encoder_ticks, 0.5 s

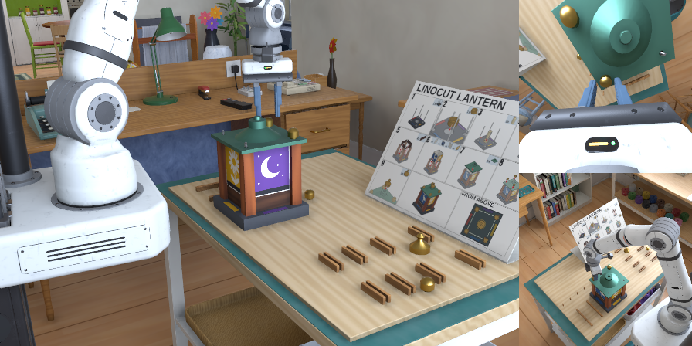R joints -24 20 115 0 45 131, 480 191 1046, 0 0 -100, -96 28 0, 33. Torso joints 572. Base. Camera -30 -1060 1368, 34 88 -33, 93 -37 -3
1770,2278,3354,2048,2561,3533,33,572,0,0,2048

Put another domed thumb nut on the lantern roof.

1933,2234,3377,2049,2581,3102,41,572,0,0,2048
